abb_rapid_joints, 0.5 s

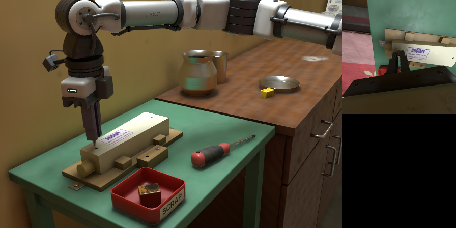R joints 6 98 -88 76 -83 94 -130, 750 326 870, 0 0 -100, 35 -94 0, 8. Torso joints 535. Base. Camera 243 770 1179, 54 -75 -39, -82 -57 -3
MoveAbsJ [5.5,97.8,-88.1,75.7,-82.9,94.0,-129.8], vmax, fine, tool0;
g_MoveTo 8.1;
Set_torso [535.2];
Set_base [0.0,0.0,0.0];

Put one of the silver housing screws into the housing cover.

MoveAbsJ [6.0,97.5,-88.1,76.0,-82.9,93.8,-129.6], vmax, fine, tool0;
g_MoveTo 7.1;
